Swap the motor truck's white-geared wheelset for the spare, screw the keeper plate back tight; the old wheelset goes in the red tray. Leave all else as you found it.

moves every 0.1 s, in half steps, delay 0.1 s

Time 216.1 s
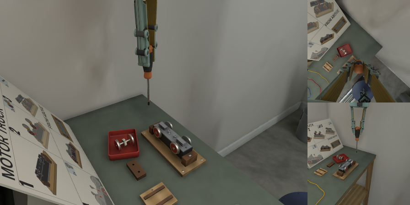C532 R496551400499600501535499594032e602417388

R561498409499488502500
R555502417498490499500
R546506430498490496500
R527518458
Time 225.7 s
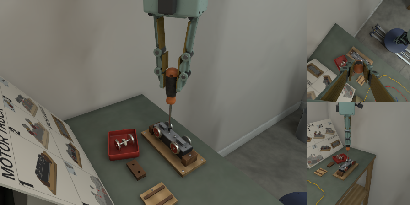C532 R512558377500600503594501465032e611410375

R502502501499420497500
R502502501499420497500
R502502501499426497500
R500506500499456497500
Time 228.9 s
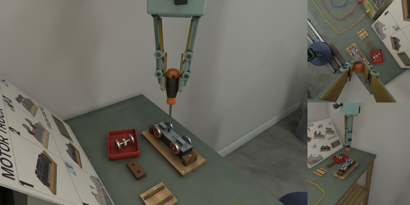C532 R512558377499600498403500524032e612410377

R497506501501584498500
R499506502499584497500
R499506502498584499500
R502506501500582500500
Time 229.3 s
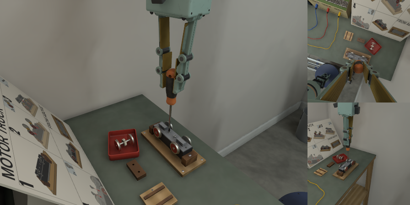C532 R512558377498600499434500575032e612409377

R502506501501572498500
R500506500499544497500
hold
hold
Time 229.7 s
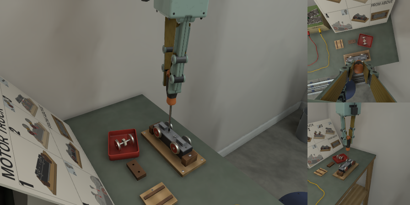C532 R512558377497600500476500597032e613409376

hold
R500502500
R502498501500496500500
R502496501500468500500
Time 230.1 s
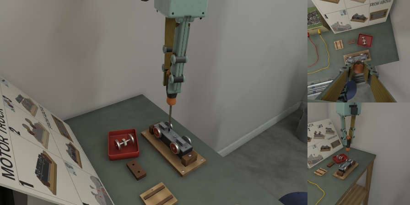C532 R512558377497600500477500597032e613409376

R502496501500440500500
R499500502500426500500
R500500500500422500500
R500498500500422500500
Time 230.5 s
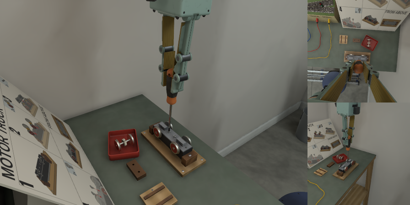C532 R512558377497600499443500582032e613409377

R500500500500422500500
R500500500500420500500
R498500499500420500500
R498498499500420500500
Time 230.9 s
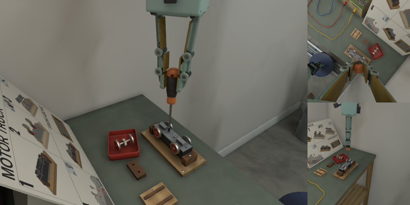C532 R512558377499600498407500536032e612409377

R498500499500420500500
R501500498497418501500
R501500498497418501500
R500500500497418501500
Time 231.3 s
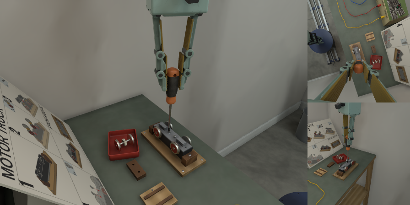C532 R512558377501600498403500476032e611410377

R500502500498416499500
R500502500497416501500
R500502500499416502500
R500502500499416502500
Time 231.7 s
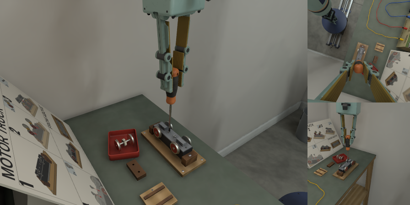C532 R512558377502600498435500424032e610411377

R499502497500416500500
R500502500498416499500
R500500500497416501500
R502500501496416499500
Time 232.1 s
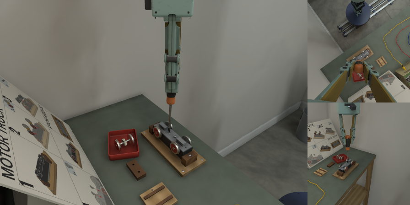C532 R512558377503600501493501400032e610411376

R501502498498416499500
R500502500500418500500
R500502500500418500500
R500502500500416500500
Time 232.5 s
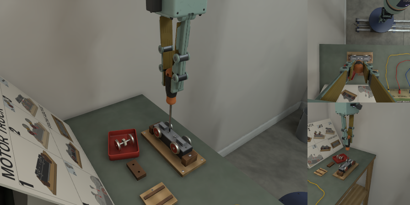C532 R512558377502600501553500415032e610411376

R500502500501416498500
R500502500501416498500
R500502500501418498500
R500502500501418498500
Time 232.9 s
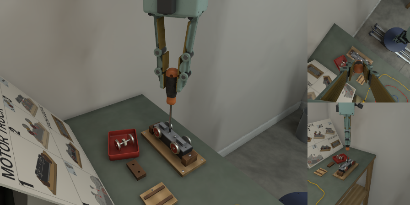C532 R512558377501600502593500463032e611410375

R502502501501418498500
R502502501501420498500
R502502501501426498500
R500506500501454498500
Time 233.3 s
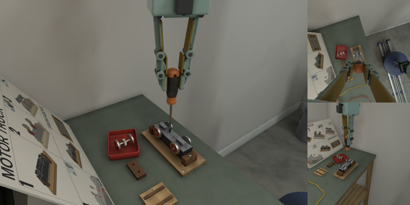C532 R512558377499600502597500523032e612409375

R500510500501488498500
R500508500501532498500
R500506500501564498500
R500506500501580498500
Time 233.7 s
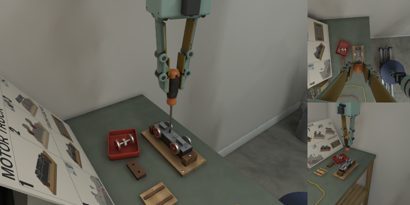C532 R512558377498600502594501534032e612409375

R502506501501582498500
R502506501501584498500
R502506501499584497500
R500506500499584497500
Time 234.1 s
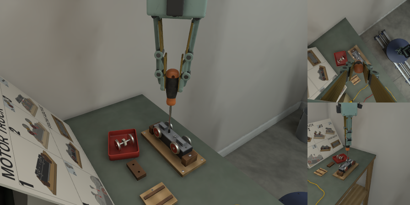C532 R512558377500600502597501475032e611410375

R503506499499586497500
R503506499499586497500
R503506499499586497500
R501506498498586499500
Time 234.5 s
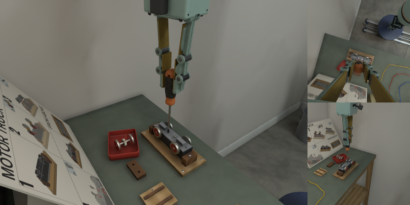C532 R512558377501600502564501423032e610410376

R501506498497586498500
R500506500497586498500
R500506500497586498500
R501506498498588499500
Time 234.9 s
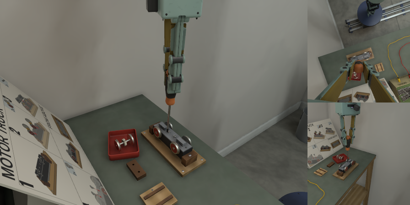C532 R512558377501600500507500400032e610411376

R501506498498588499500
R501506498498586499500
R500506500497586498500
R500506500497586501500
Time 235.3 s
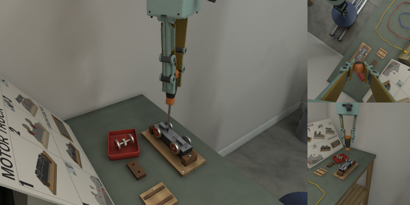C532 R512558377501600500446500416032e611410376

R500506500498584499500
R500506500498582499500
R500506500498582499500
R502506501497584501500
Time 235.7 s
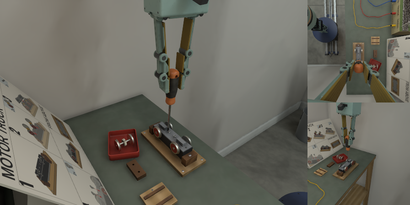C532 R512558377500600498407500462032e611410377

R500506500498584499500
R500506500499582497500
R501506498499582497500
R501506498500584500500
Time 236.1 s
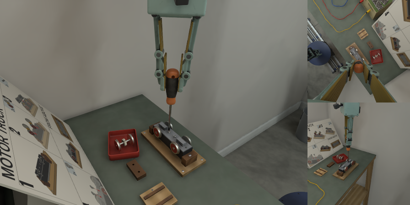C532 R512558377499600498402499522032e612410377

R500506500498584499500
R500506500499582497500
R502506501498582499500
R502506501498584499500
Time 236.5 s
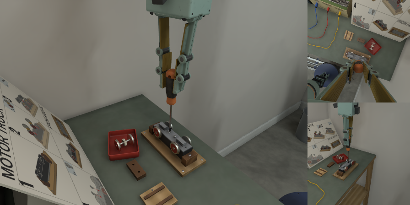C532 R512559377498600500438499578032e613409376

R502506501498576499500
R500506500499546497500
hold
R500506500498504499500
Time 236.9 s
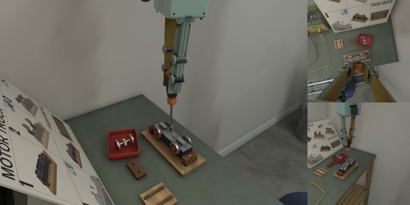C532 R512559377497600500476499597032e613409376

hold
hold
R501502498
R501498498500496500500
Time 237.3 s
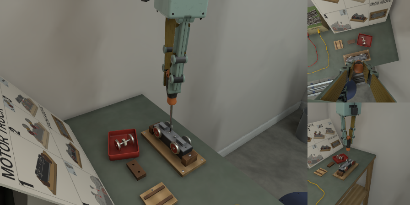C532 R512559377497600500477499597032e613409376

R500496500500468500500
R500496500500438500500
R499498502498424499500
R500500500499424502500
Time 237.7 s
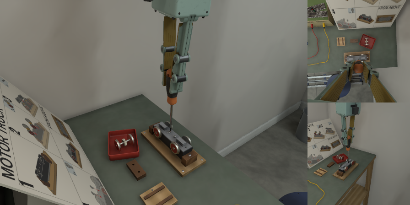C532 R512558377497600500454499589032e613409376

R500500500499422502500
R500500500499422502500
R498500499500420500500
R498500499501420503500
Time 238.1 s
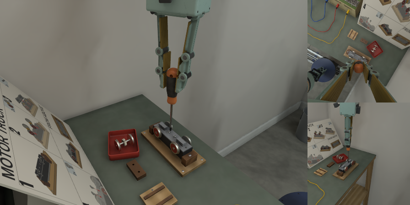C532 R512558377498600497413500549032e612409377

R498500499501420503500
R500500500498418503500
R497500501498418503500
R498498499498420503500
